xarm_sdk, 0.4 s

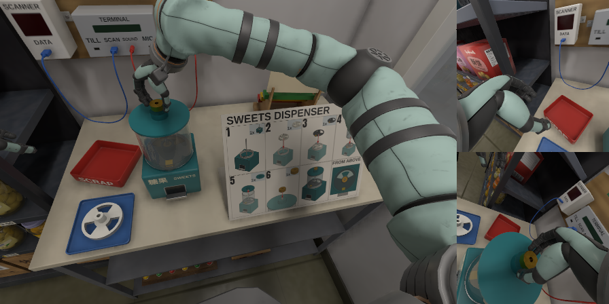R 547 -8 288, 0 -1 -100, 73 69 -1, 38, tips 13 14 104, 18 64 105, 4 65 105. L 497 241 286, 40 -41 -82, -70 -71 0, 46, tips 13 -10 105, 18 -68 105, 3 -69 105. Base. Head -19 42. Camera 136 -27 569, 61 -24 -75, -32 -95 4
right.set_servo_cartesian([547.1, -8.1, 287.6, -179.6, 0.4, 133.3])
right.set_gripper_position(403)
right.move_thumb(12.6, 13.5, 104.2)
right.move_index(18.1, 64.1, 104.8)
right.move_middle(3.9, 64.6, 105.3)
left.set_servo_cartesian([496.8, 241.0, 286.4, 179.7, -34.9, -44.6])
left.set_gripper_position(489)
left.move_thumb(12.5, -9.6, 104.7)
left.move_index(17.8, -68.3, 105.4)
left.move_middle(3.5, -68.8, 105.3)
base.move(0.0, 0.0, 0.0)
head.move(-19.0, 42.0)

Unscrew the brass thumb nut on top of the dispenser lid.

right.set_servo_cartesian([548.4, -6.4, 288.1, -180.0, 0.1, 88.5])
right.set_gripper_position(408)
right.move_thumb(13.0, 13.2, 104.2)
right.move_index(18.3, 63.5, 104.8)
right.move_middle(3.9, 64.7, 105.2)
left.set_servo_cartesian([497.0, 241.2, 286.3, 179.7, -34.8, -44.6])
left.move_thumb(12.2, -10.4, 103.9)
left.move_index(17.7, -68.9, 105.4)
left.move_middle(3.5, -69.1, 105.0)
base.move(0.0, 0.1, 0.0)
head.move(-18.9, 42.0)
